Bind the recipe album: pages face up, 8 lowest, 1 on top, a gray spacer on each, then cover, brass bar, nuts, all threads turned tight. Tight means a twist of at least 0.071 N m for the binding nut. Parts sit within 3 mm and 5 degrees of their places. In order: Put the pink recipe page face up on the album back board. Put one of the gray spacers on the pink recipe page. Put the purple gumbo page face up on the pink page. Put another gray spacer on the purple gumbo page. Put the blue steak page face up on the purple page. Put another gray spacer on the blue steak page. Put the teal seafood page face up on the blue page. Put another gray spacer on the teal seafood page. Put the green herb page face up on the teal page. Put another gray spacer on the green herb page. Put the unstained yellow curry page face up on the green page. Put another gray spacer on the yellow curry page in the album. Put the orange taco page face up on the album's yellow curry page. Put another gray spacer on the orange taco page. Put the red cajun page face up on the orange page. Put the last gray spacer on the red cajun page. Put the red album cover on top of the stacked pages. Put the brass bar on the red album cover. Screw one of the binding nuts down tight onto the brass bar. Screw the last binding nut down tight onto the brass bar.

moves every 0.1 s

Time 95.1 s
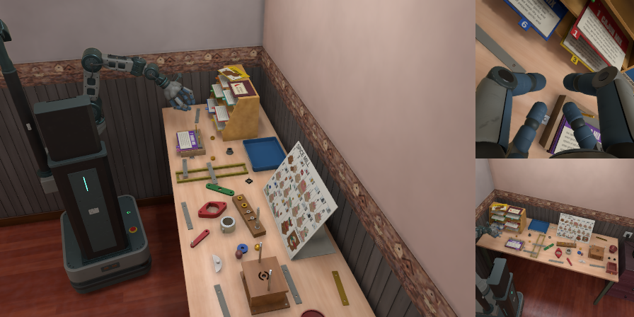C538 R438763706567574498504494400038t500471658i528500657m500529657r472500658e325695694

B543498443
B536498453
B526499466
R500500499 B513500484
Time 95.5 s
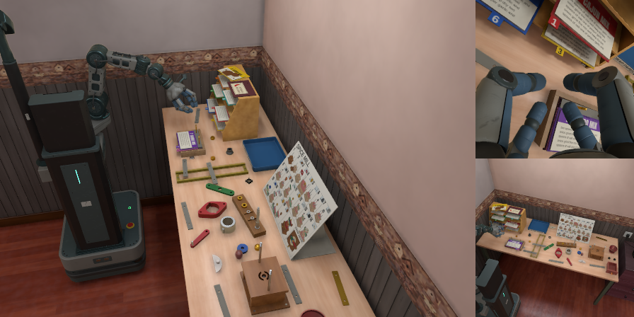C538 R442763701566574490491494401038t500471658i528500657m500529657r472500658e329695705

R499500501
hold
R500500500
hold
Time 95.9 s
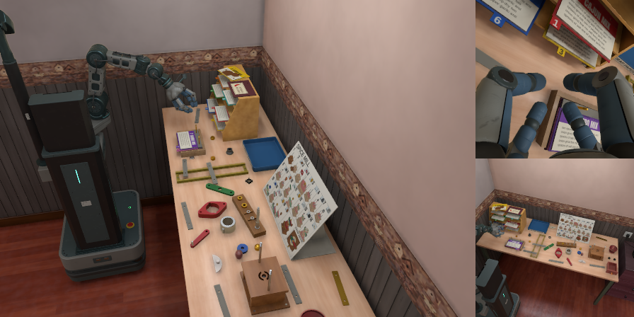C538 R441763702566574490491494401038t500471658i528500657m500529657r472500658e329695706

hold
R500500500
R502501503501501499500
R505504508503502496500
R508508515505504492500
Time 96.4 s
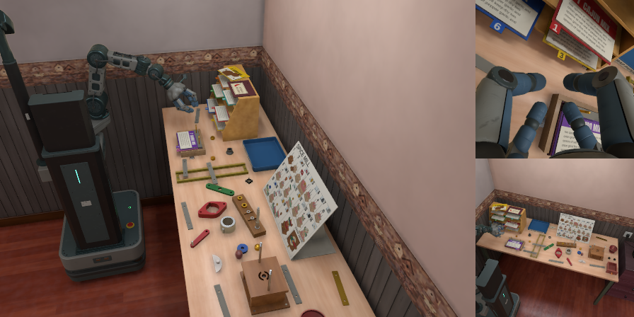C538 R443765704569572491489498401038t500471658i528500657m500529657r472500658e329695707

R510512521508506488500e501507512
R510514526512506485500e500512515
R507516530515506482500e499514514
R503517533517506481500e498516514
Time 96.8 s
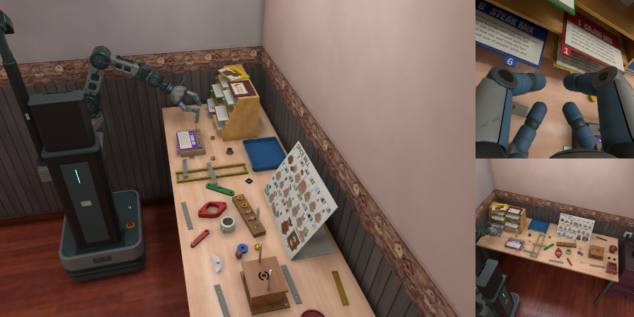C538 R447771716583556495481519404038t500471658i528500657m500529657r472500658e330699712

R498519534520504481500e498520512
R491518533521502481500e495521510
R485518530522501482500
R481516527521499484500
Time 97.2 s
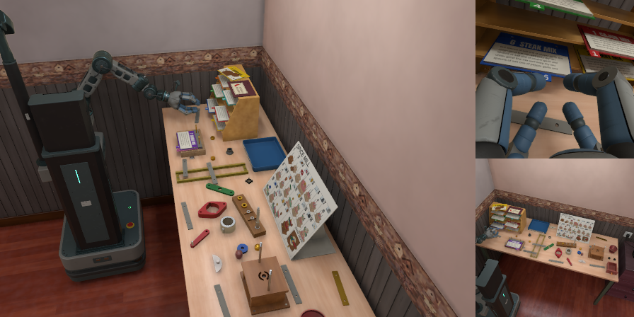C538 R444778730594533506488551415038t500471658i528500657m500529657r471500658e329707716

R480514521519498487500
R483511514516498490500
R486509510512498493500
R492505506507499496500e488519496
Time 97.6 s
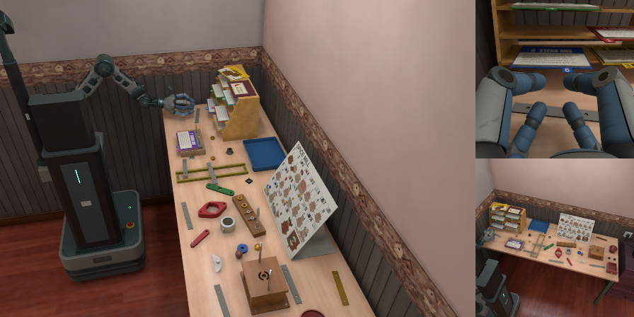C538 R437782735597518514497569428038t500471658i528500657m500529657r471500658e330712718

hold
R498499500
hold
hold
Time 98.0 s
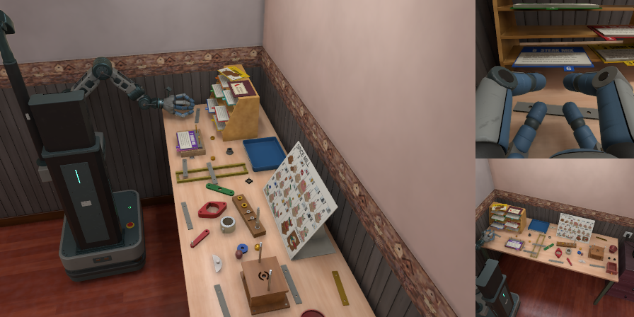C538 R437782736598517514498570428038t500471658i528500657m500529657r471500658e326716717

hold
hold
R508500501500499499500
R517501503500499497500
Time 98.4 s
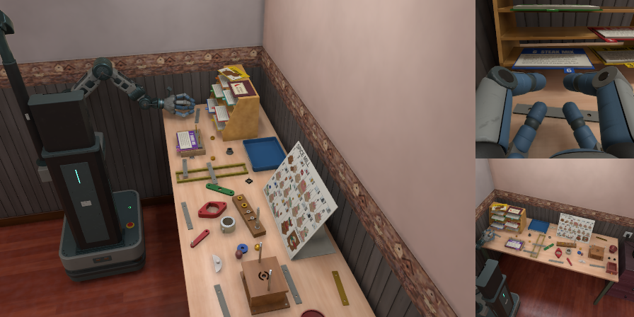C538 R439782736598516514499570428038t500471658i528500657m500529657r471500658e327717717

R529503506501499496500
R535503508501499495500
R535502507501500495500
R531502506500500496500
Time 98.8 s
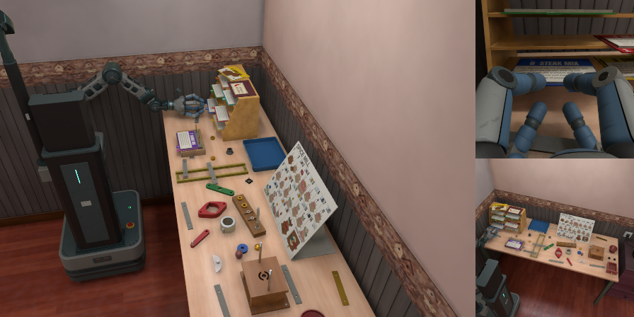C538 R453783739598509515504570429038t500471658i528500657m500529657r471500658e338724719

R525501505
R519501503
R513501503
R509501502
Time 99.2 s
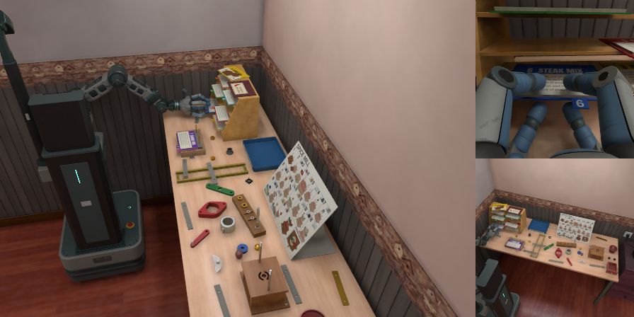C538 R460783740599508515505570429038t500471658i528500657m500529657r471500658e344728720

hold
R501500500
hold
Rt500506500i495500500m500495500r506500500
hold
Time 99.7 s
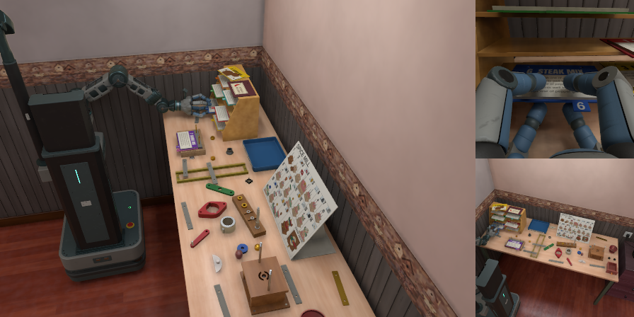C538 R461783740599508515505570429037t500472658i528500657m500528657r472500658e345729720

Rt500506500i495500500r506500500
Rt500506500i495500500m500495500r506500500
Rt500506500i495500500m500495500r506500500
Rt500506500i495500500m500495500r506500500
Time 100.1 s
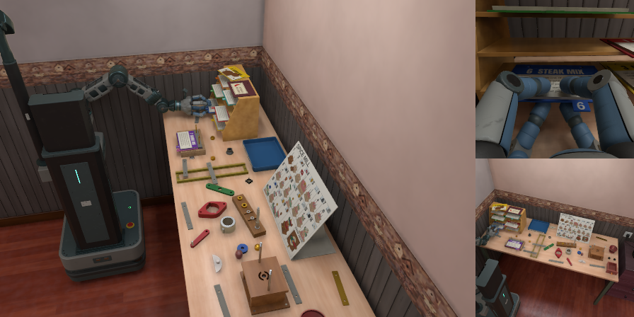C538 R461783740599508515505570429022t500481658i521500657m500522657r480500658e345729720

Rt500506500i495500500m500495500r506500500
Rt500506500i495500500m500495500r506500500
Rt500501499i495500500m500495500r501500499
Rt500500499i495500500m500495500
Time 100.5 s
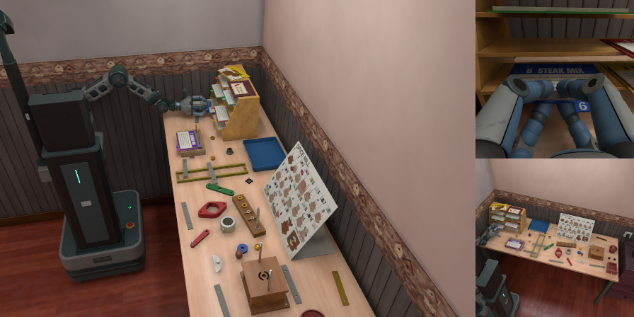C538 R461783740599508515505570429013t500485659i516500658m500517658r484500659e345729720

Ri495500500m500500499r500500499
Rt500513494i485500491m500484491r519500491
Rt500524487i470500479m500469479r534500479
Rt500531480i460500466m500458467r543500466
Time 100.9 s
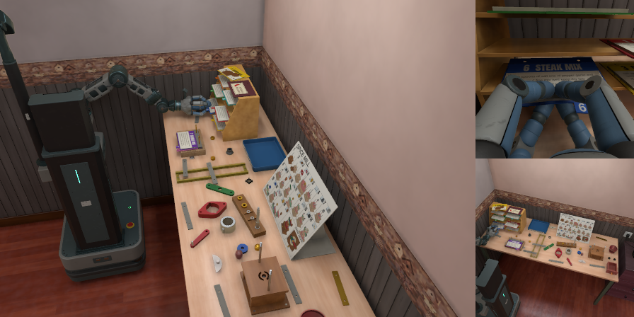C538 R461783740599508515505570429008t500487657i513500657m500515657r486500657e345729720

R500500500t500529480m500460468r541500467
R498499500t500528481i462500468
R496498499500500499500m500462469
R491497498501500498500
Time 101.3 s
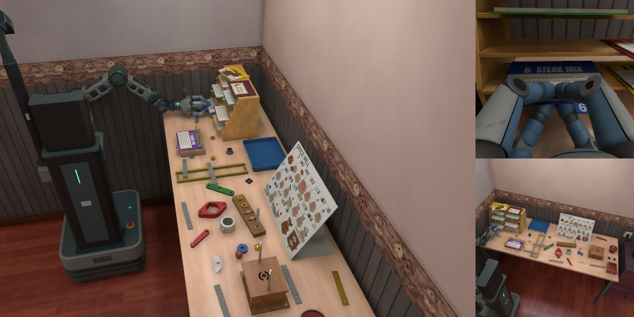C538 R460783740599508515505570429006t500488657i512500656m500513656r487500657e344728720

R485496497501500497500
R478496497500500496500
R473496496500500496500
R468497494501500497500
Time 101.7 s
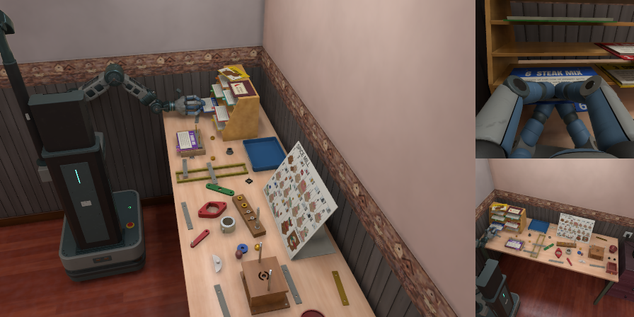C538 R452781739599503515509570429006t500488657i512500656m500513656r487500657e339726720

R465497493501500497500
R463497493
R462495493500499500500
R460492492499499502500
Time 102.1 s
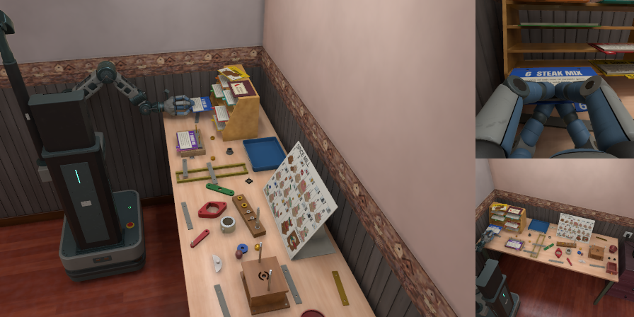C538 R436780737599501516511571430006t500488657i512500656m500513656r487500657e329721718

R459489491499499503500
R458486491499499504500
R457483490499498505500
R457481490499498505500
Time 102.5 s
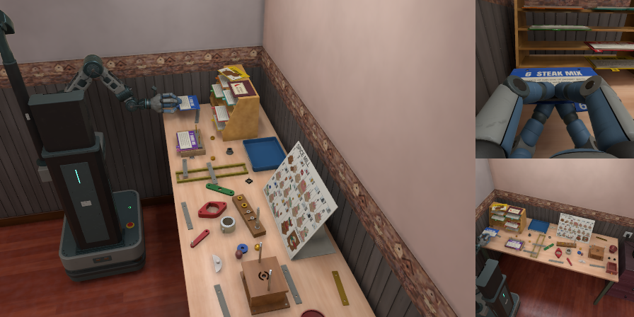C538 R418774733598506519509570429006t500488657i512500656m500513656r487500657e314710713

R459480491499498505500
R465483493499498505500
R471486494499498504500
R479490495500499503500
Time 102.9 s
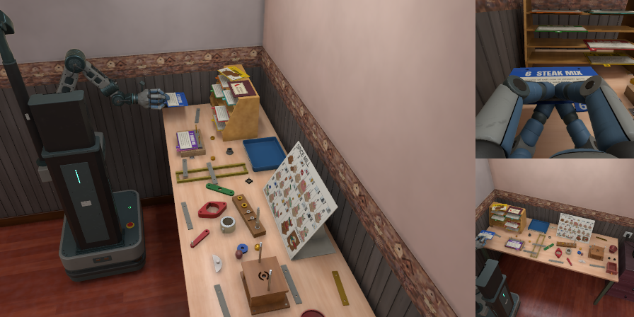C538 R402767730597513522506570429006t500488657i512500656m500513656r487500657e297701706

R486493497500499502500
R494497499
R498498500
R500500500
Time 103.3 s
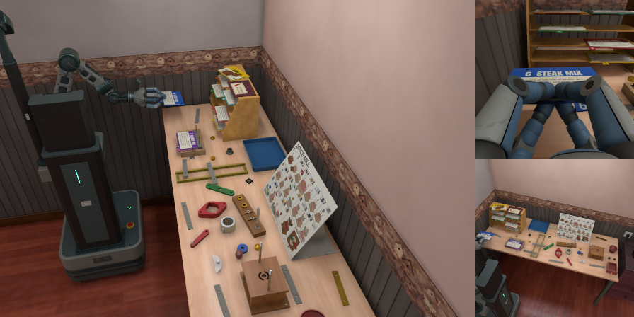C538 R399765729596515523506570429006t500488657i512500656m500513656r487500657e292699703

hold
Rt500527481i462499467m499462469
B497500501
B489500501
B478500502
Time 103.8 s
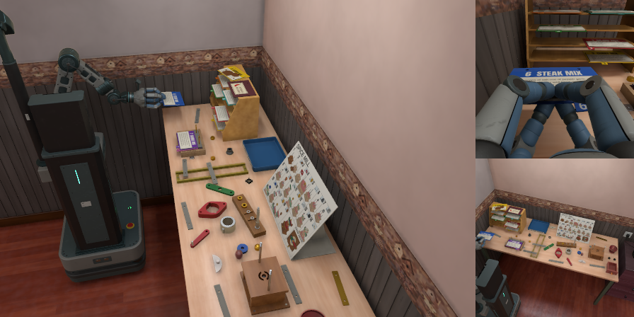C538 R399766728596515522506570429006t500488656i512500656m500513656r487500657e293699702

B467500504
B457500506
B448499507
B442499507
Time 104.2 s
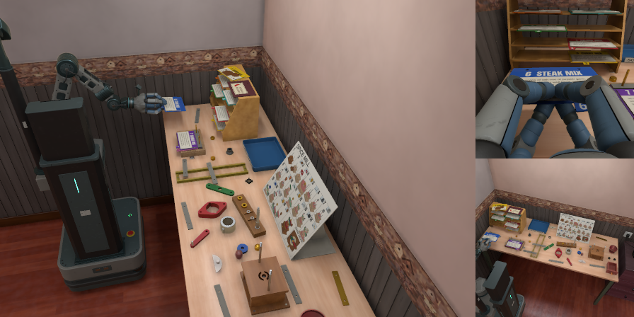C538 R403765711596515523506570429006t500488656i512500656m500513656r487500657e297699684

B438499505
B436499503
B437499503
B440499503
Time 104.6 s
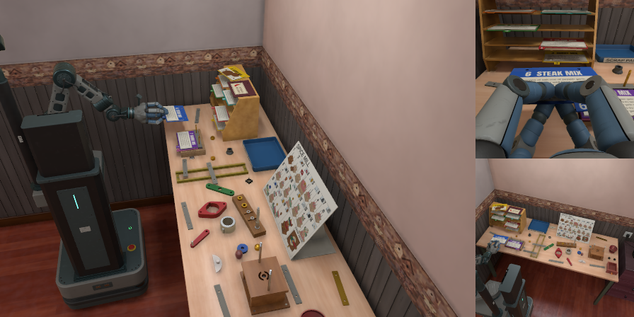C538 R409765685596515525507570429006t500488656i512500656m500513656r487500657e303699657

B444500502
B451500502
B460500502
B470500502
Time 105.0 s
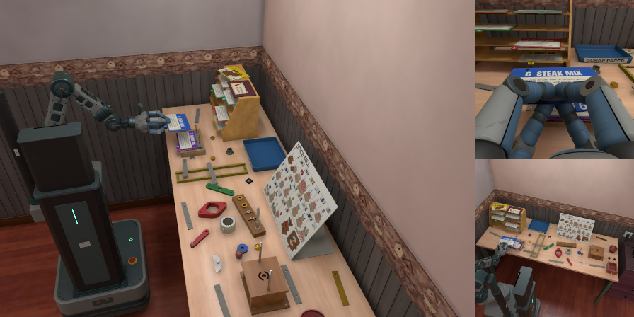C538 R414765664596515526508570429006t500488656i512500656m500513656r487500657e309699635

Rt500527482i462499467m499462469r540499468 B481500501
Ri462499467m499462469r540499468
Ri462499467m499462469r540499468
Ri462499467m499462469r540499468
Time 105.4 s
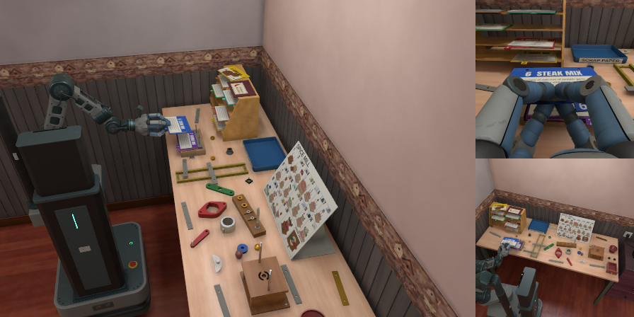C538 R415765661595515526508570429006t500488656i512500656m500513656r487500657e310699631

Ri462499467m499462469r540499468
Ri462499466m499462469r540499467
Ri462499466m499462469r540499467
Ri462499467m499462469r540499468
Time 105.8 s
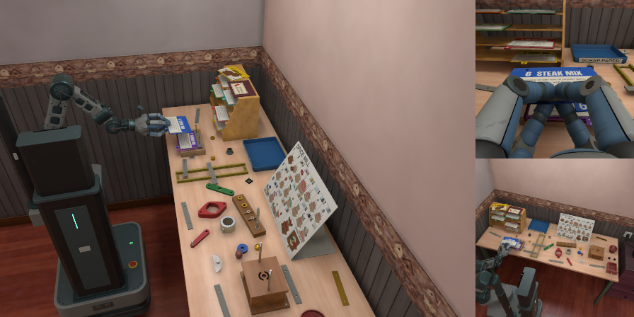C538 R415765660596515526508570429006t500488656i512500656m500513656r487500657e310699631

Ri462499467m498462469r540499468
Ri462499467m498462469r540499468
Ri462499467m498462469r540499468
Ri462499467m498462469r540498468
R500501498i462499467m498462469r540498468
R501503494500501501500t499526483i462498467m498462469r540498468
R502504491i462498467m498462469r540498468
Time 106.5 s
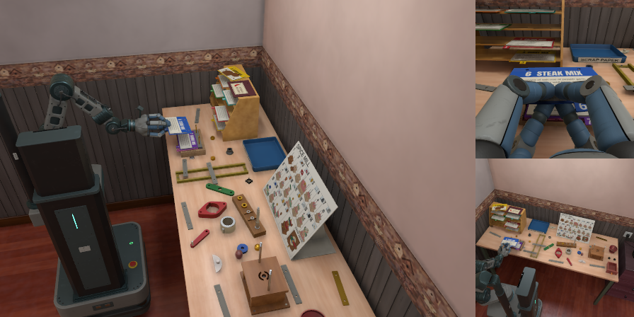C538 R415766659596515525507570429006t500488656i512500656m500513656r487500657e310699630

R503504490499501501500i462498467m498462469r540498468
R502504490i462498467m498462469r540498468
R502505490500501501500i462498467m498462469r540498468
R502504492i461498466m498462469r540498467
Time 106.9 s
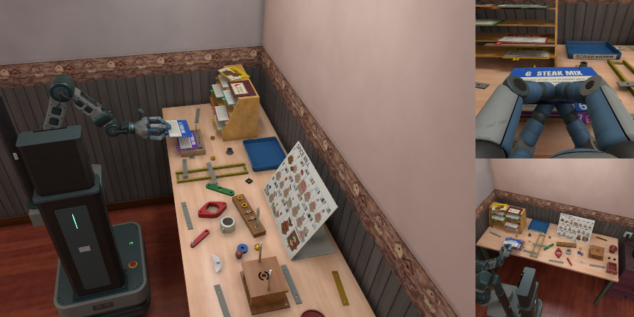C538 R416768655596517524506570429006t500488656i512500656m500513656r487500657e311700628

Ri461498466m498462469r540498467
Ri462498466m498462469r540498467
Ri462498466m498462469r540498467
Ri462498466m498462469r540498467
R501500500i461498466m498462469r540498467
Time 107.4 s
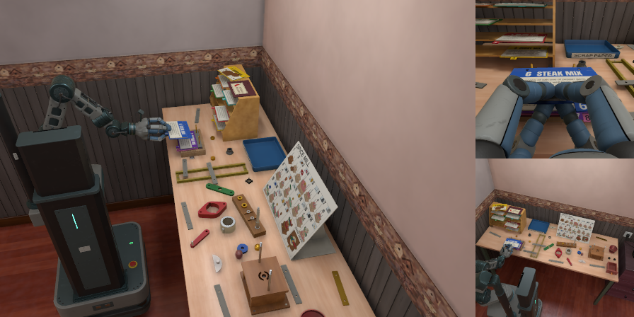C538 R417768654596517524505570429006t500488656i512500656m500513656r487500657e312700628

R505501502500501500500i461498466m498462469r540498467
R510502505500502499500i461498466m498462469r540498467
R516504509500503498500i461498466m498462469r540498467
R521505510500503498500i461498466m498462469r540498467
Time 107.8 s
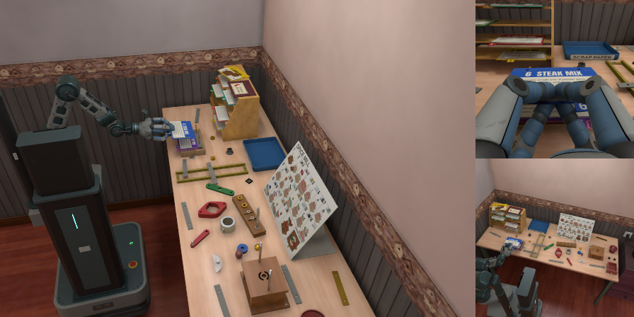C538 R422769656597515520504570428006t500488656i512500656m500513656r487500657e316701632

R521505510500503498500i461498466m498462469r540498467
R517505508499503499500i461498466m498462469r540498467
R510506505t499526483i461498466m498462469r540498467
R505506502500501499500t499526483i461498466m498462469r540498467
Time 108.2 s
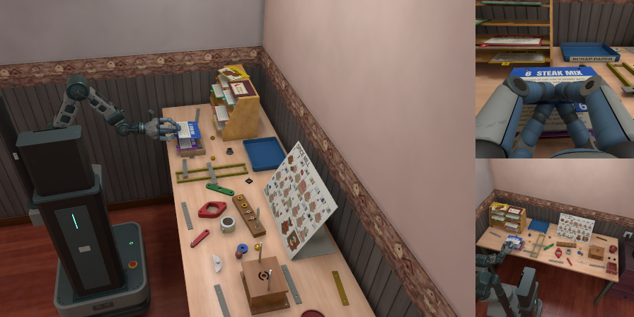C538 R428772659598514517503569428006t500488656i512500656m500513656r487500657e324703639

R501507500t499526483i461498466m498462469r540498467
R500507501t499526483i461498466m498462469r540498467
R500505500t499526483i461498466m498462469r540498467
R500503500t499526483i461498466m498462469r540498467
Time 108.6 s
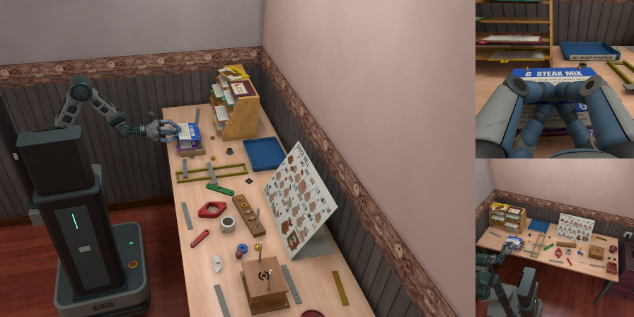C538 R428774659598513517503569428006t500488656i512500656m500513656r487500657e326705640

Rt499526483i461498466m498462469r540498467
R500501500t499526483i461498466m498462469r540498467
Rt499526483i461498466m498462469r540498467
Rt499526483i461498466m498462469r540498467
Rt499526483i461498466m498462469r540498467
R500501499500499501500t500514492i478499485m499479487r523499486
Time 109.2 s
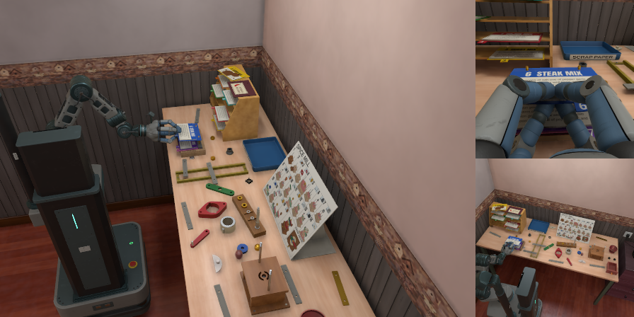C538 R428775659598513517503569428006t500488656i512500656m500513656r487500657e327705640

R501504499500499502500t500501500i499500500m500501500r499500500
R502507499500498503500t500498500i502500500m500502500r498500500
R503509499500497504500t500496500i504500500m500504500r496500500
R503507498500496504500t500491500i509500500m500509500r492500500
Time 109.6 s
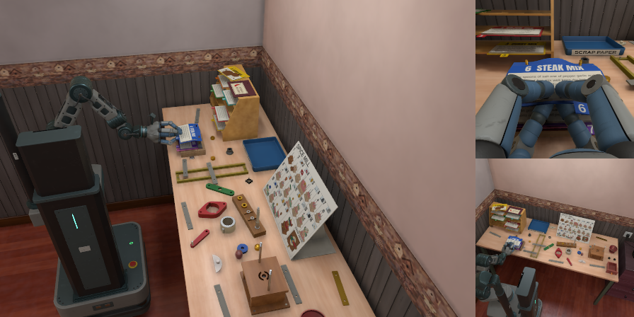C538 R429777658597517519502569428012t500485657i515500657m500516657r484500657e327705637

R502506499500496503500t500489500i511500500m500510500r490500500
R501504500i510500500m500509500
Rt500497500i504500500m500502500r497500500
R499501500
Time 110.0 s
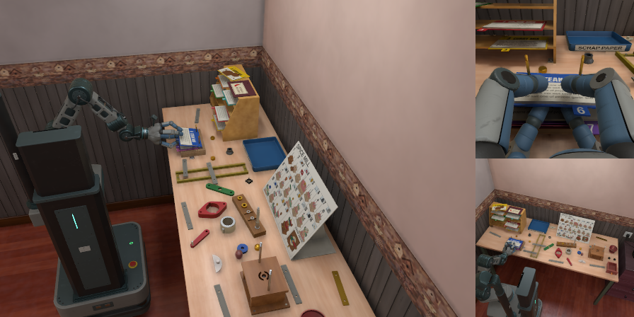C538 R430779658595520523503569428032t500475657i525500657m500526657r475500657e328706634

R496501499i499500501m500498501
R493501498
R491501498
R490502497
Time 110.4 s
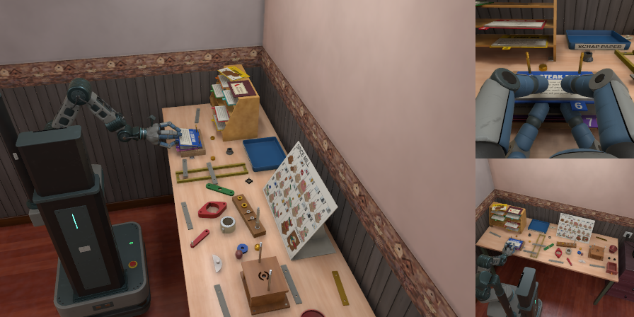C538 R427780658595520523503570428029t500476657i524500658m500524658r476500657e327706634

R489504497
R489505498
R490506498
R492505498
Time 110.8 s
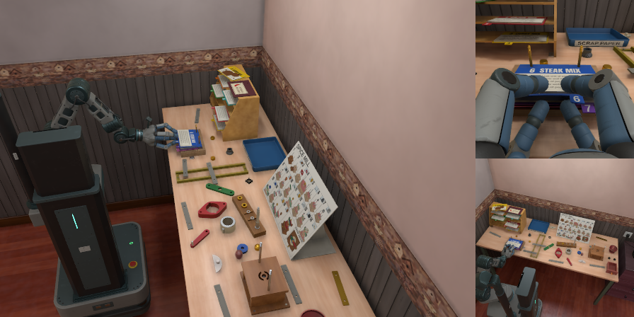C538 R422782657595520523503570428029t500476657i524500658m500524658r476500657e326706633

R494505498
R496500499
R496493499
R496486498
